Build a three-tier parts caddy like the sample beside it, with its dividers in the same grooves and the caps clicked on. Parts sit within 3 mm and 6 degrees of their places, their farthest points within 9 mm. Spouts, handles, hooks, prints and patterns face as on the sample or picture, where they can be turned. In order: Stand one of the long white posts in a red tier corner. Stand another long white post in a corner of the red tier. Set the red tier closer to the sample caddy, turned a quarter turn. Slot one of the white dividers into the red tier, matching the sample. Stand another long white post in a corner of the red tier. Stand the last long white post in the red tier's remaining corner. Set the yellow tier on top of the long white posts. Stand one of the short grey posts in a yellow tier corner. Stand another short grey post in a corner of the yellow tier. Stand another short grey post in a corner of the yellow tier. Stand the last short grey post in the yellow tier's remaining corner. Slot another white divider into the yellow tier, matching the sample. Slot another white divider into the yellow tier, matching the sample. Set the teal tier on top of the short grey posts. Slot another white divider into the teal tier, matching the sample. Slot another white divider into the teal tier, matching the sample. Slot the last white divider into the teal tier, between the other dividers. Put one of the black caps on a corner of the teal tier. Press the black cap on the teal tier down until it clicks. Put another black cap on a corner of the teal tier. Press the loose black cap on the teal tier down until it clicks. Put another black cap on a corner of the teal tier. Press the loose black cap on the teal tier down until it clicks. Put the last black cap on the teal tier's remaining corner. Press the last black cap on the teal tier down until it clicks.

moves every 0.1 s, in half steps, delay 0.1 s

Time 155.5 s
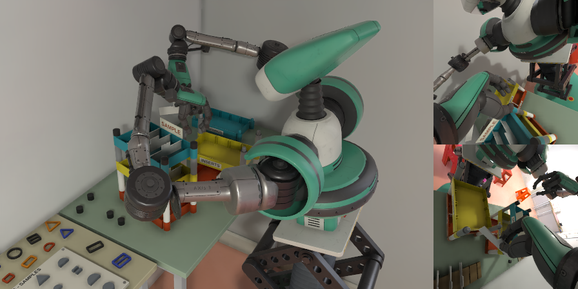C532 R479676589479598494538502407000t515540624i524554625m507552626r490543556l478542551e556645617 L494661520507600506410509458023t515472624i524434625m506434625r490460566l479460559e473652437

R605490451499462499500
R602490451497464497500
R599494451498464496500
R594498454500466497500e539502515
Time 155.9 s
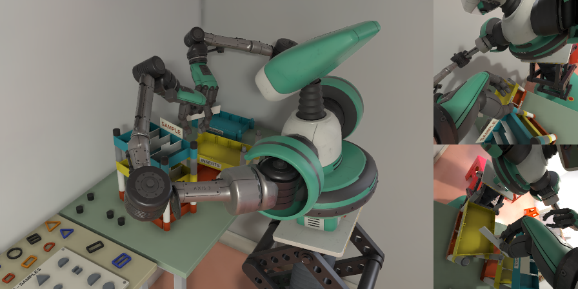C532 R500674579481598488560502420000t515540624i524554625m507552626r490543556l478542551e568645623 L494661520507600506410509458023t515472624i524434625m506434625r490460566l479460559e473652437

R582512460500468497500e533504512
R571528466499472499500e527506509
R557548472497474497500
R543562478499474499500
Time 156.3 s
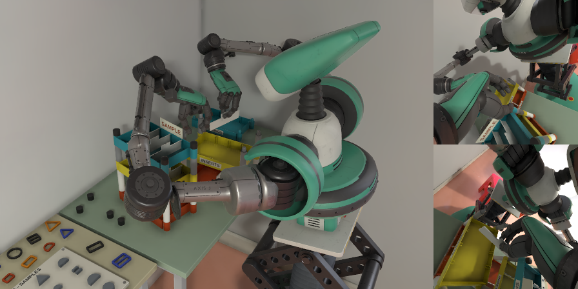C532 R519677569485598485578502438000t515540624i524554625m507552626r490543556l478542551e575647626 L494661520507600506410509458023t515472624i524434625m506434625r490460566l479460559e473652437

R528576485500472497500
R515580493499472499500
R507568496499480499500
R503548497e497512500
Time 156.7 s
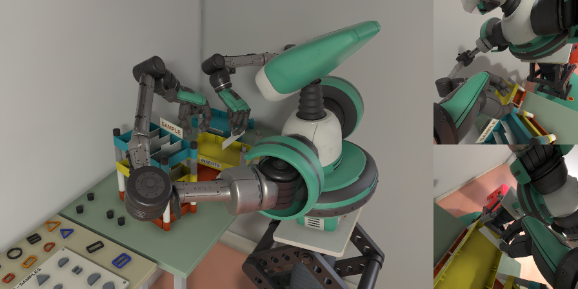C532 R524690567489598482587501452000t515540624i524554625m507552626r490543556l478541551e575652627 L494661520507600506410509458023t515472624i524434625m506434625r490460566l479460559e473652437

R501524499
hold
R500500500
hold
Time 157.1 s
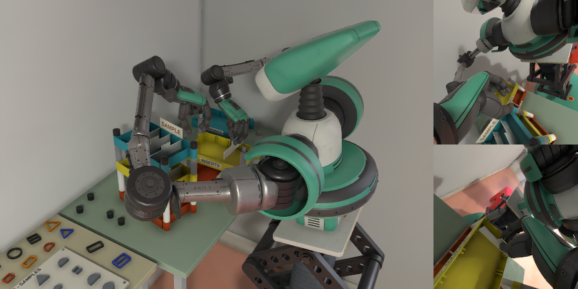C532 R524697567490598482589501455000t515540624i524554625m507552626r490543556l478542551e574654626 L494661520507600506410509458023t515472624i524434625m506434625r490460566l479460559e473652437

R500500500500498500500
R500500500497492500500i499496499m499492496l500500499
R500504500496488499500
R500506500494488497500
R500508497496492499500
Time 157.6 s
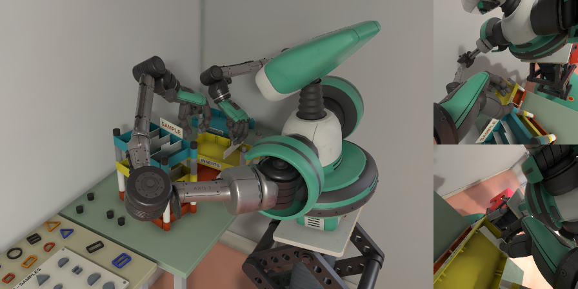C532 R524697567491597480591500459000t516540624i524555625m507552626r490543556l478542551e573654626 L494661520507600506410509458023t515472624i524434625m506434625r490460566l479460559e473652437

R499508499
R500508500
R500514500
R501520499
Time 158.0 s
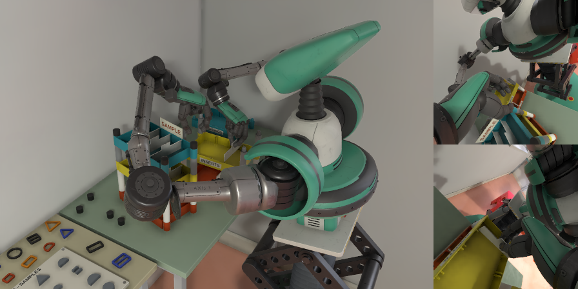C532 R524699566492597477593499462000t516540624i524555626m507552626r490543556l478541551e573655626 L494661520507600506410509458023t515472624i524434625m506434625r490460566l479460559e473652437

R500528500
R500530500
R500528500
R500526500
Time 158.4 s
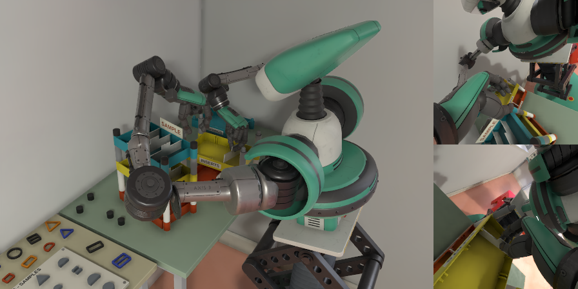C532 R524703566492597477593499462000t516540624i524554625m507552625r490543556l478541551e573657626 L494661520507600506410509458023t515472624i524434625m506434625r490460566l479460559e473652437

R500526500i499495498m499495498
hold
hold
hold
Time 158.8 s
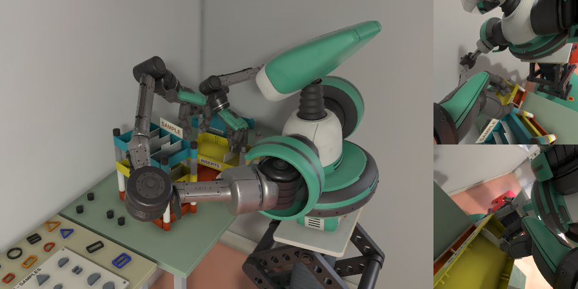C532 R524705566492597477593499462000t515539624i524553625m507551624r490543556l478541551e573658626 L494661520507600506410509458023t515472624i524434625m506434625r490460566l479460559e473652437

R500502500
R499490499
R499478499e496486499
R500466500e499480499
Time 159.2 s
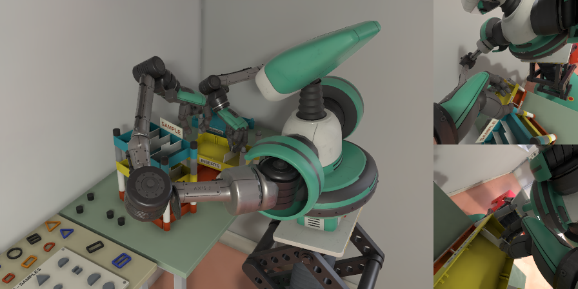C532 R524704566492597477593499462000t515539624i524554625m507552625r490543556l478541551e573658626 L494661520507600506410509458023t515472624i524434625m506434625r490460566l479460559e473652437

R501462501
R501466499
R500482500
hold
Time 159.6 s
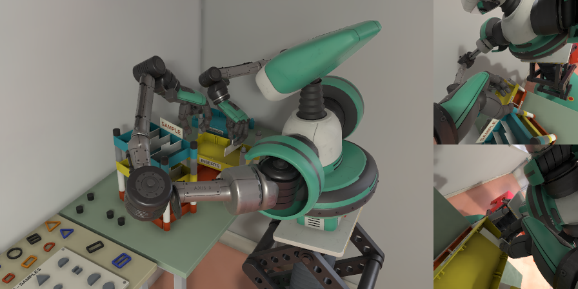C532 R524697566492597478593499462000t515539624i524554625m507552625r490543556l478541551e573655626 L494661520507600506410509458023t515472624i524434625m506434625r490460566l479460559e473652437

hold
hold
R500500497511498494500
R498502493519498488500m499493497
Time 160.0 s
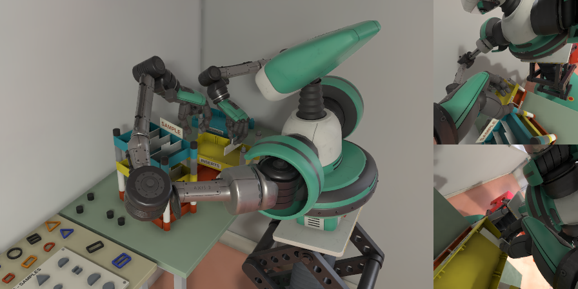C532 R524697566492597478593499462000t515539624i524554625m507552625r490543556l478541551e573655626 L494661520507600506410509458023t515472624i524434625m506434625r490460566l479460559e473652437

R497506492521498487500
R497508494518500490500
R500510497513500493500
R501510499507500496500
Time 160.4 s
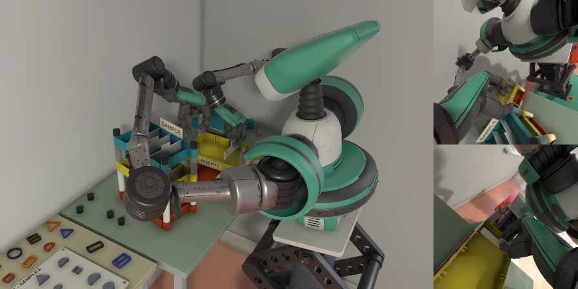C532 R524698566501600491593496463000t515539625i524554625m506552625r490543556l478541551e566654623 L494661520507600506410509458023t515472624i524434625m506434625r490460566l479460559e473652437

R501508499
R500508500
R500514500
R500522500
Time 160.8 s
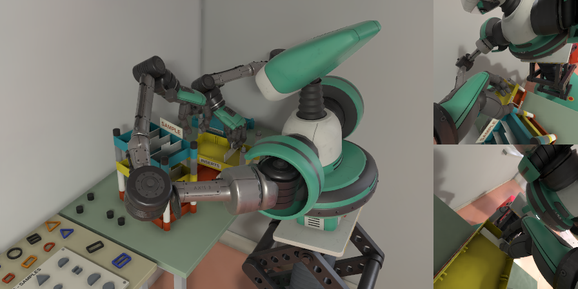C532 R524701566502600493593495463000t515539625i524554625m506552625r490543556l478541551e564654623 L494661520507600506410509458023t515472624i524434625m506434625r490460566l479460559e473652437

R500528500e501504501
R500528500
R501526499
R501520499
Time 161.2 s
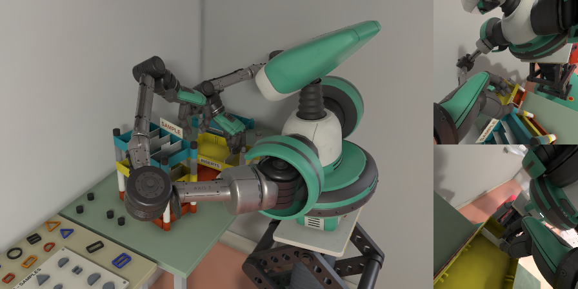C532 R524706566502600493593495463000t515539625i524554625m506552625r490543556l478541551e564655623 L494661520507600506410509458023t515472624i524434625m506434625r490460566l479460559e473652437

R500512500
R500504500t500512496i499496498m499493496
hold
hold
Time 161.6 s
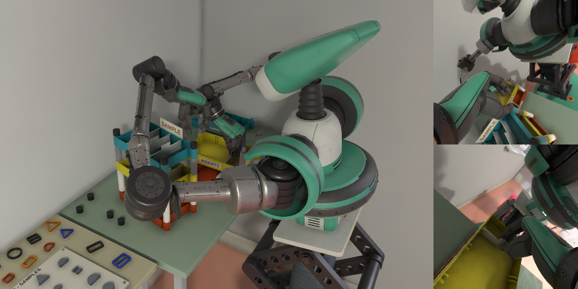C532 R524708566502600493593496463000t515539625i524554625m506552625r490543556l478541551e564657623 L494661520507600506410509458023t515472624i524434625m506434625r490460566l479460559e473652437

R500498500t500506498i499498499m500496498
R500496500t501500500i500500501m501500500
Rt500499500i500501500m500501500
Rt500499500i500501500m500502500
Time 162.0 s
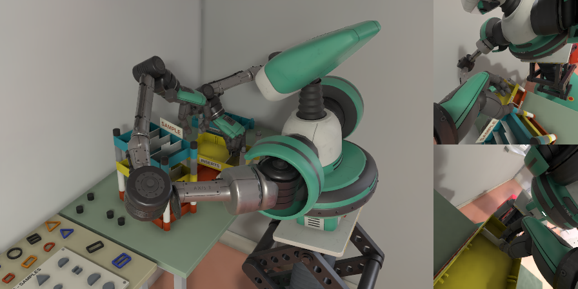C532 R524708566502600493593496463001t515538625i524555626m507553625r490543556l478541551e564657623 L494661520507600506410509458023t515472624i524434625m506434625r490460566l479460559e473652437

R500498500t500498500i500502500m500502500
R500494500t500497500i500503500m500503500
R500484500t500492500i500508500m500509500r500498504l500499503
R500472500500502500500m500509500r500499503
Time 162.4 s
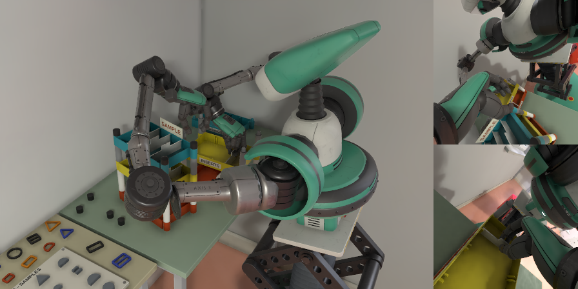C532 R524706566502600493593496463009t515534625i524559625m506557625r490543557l478541551e564656623 L494661520507600506410509458023t515472624i524434625m506434625r490460566l479460559e473652437

R497456503501510501500m500507500r500498507l501498506
R492442506501518501500i500502500l501499503
R481438515500526503500i500501500r500500504e511472503
R465444522500530503500r500500502l500500502e513476504
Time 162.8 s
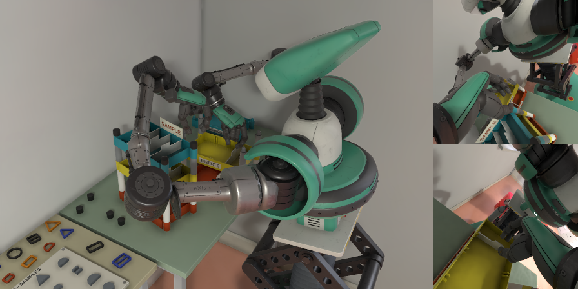C532 R523698566501600493589496455020t515529625i524564625m506564625r490541563l478539556e565654623 L494661520507600506410509458023t515472624i524434625m506434625r490460566l479460559e473652437

R449460534499534504500r500500502e507482501
R436476541499536504500
R429492546499538504500r500500502l501500502
R428500547502538504500
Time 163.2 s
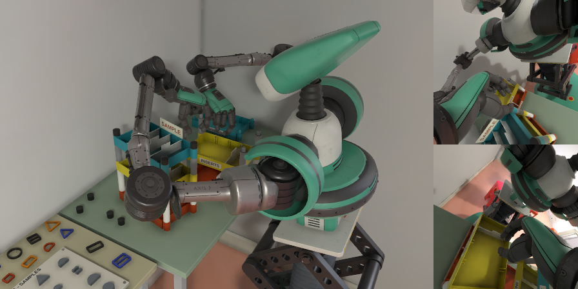C532 R512690574496600493576498435020t515529625i524564625m506564625r490541565l478539558e567650623 L494661520507600506410509458023t515472624i524434625m506434625r490460566l479460559e473652437

R428506547502538504500e484500493
R426508546500538506500e483498492
R426510546500538506500r500499500e481500491
R426510546502538507500e477502489
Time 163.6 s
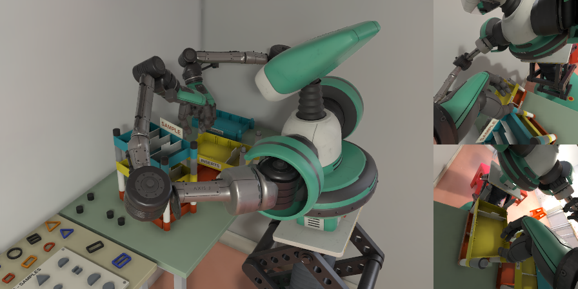C532 R495691585492600494553500415020t515529625i524564625m506564625r490541566l479539559e562650622 L494660520507600506410509458023t515472624i524434625m506434625r490460566l479460559e473652437

R428512547502538507500e473502488
R425510547502538507500
R425510547500538506500
R426510546500538506500
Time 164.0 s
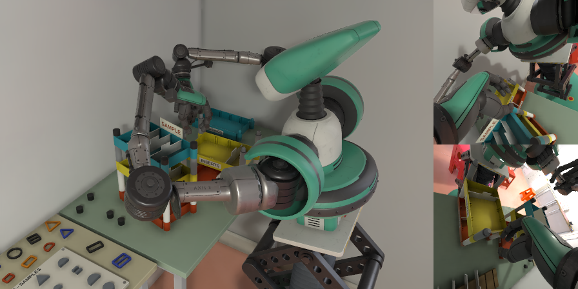C532 R481693593488599497532501405020t515529625i524564625m506564625r490540566l479539559e558651619 L494661520507600506410509458023t515472624i524434625m506434625r490460566l479460559e473652437

R426512546502538504500
R428514544503538506500
R430524541502538507500e463506476
R435538540502536507500e467510474
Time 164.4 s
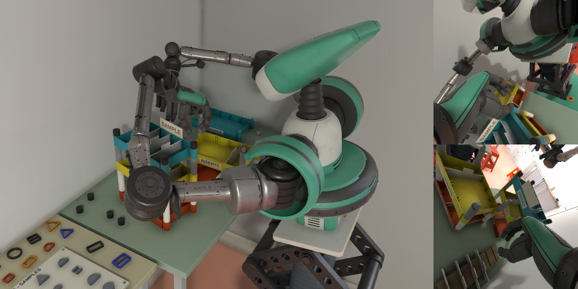C532 R465696604484599501502501400020t515529625i524564625m506564625r490540566l479539559e549653613 L494661520507600506410509458023t515472624i524434625m506434625r490460566l479460559e473652437

R444554535503536506500
R455568527502538504500
R469578518500538506500
R481586512502538507500
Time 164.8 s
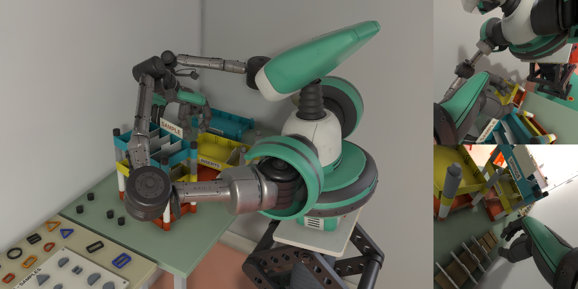C532 R456707609483598505479501402020t515529625i524564625m506564625r490540566l479539559e545656610 L494661520507600506410509458023t515472624i524434625m506434625r490460566l479460559e473652437

R492588506502538507500
R497586500500536506500e536528526
R500570497499526504500
R500550497500514503500
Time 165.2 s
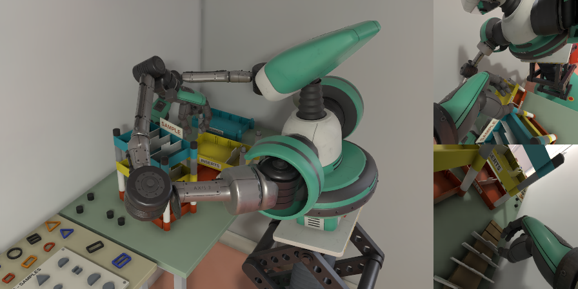C532 R454724611482598510455501411020t515529625i524564625m506564625r490540566l479539559e551664615 L494661520507600506410509458023t515472624i524434625m506434625r490460566l479460559e473652437

R501528499
R501510499
hold
hold
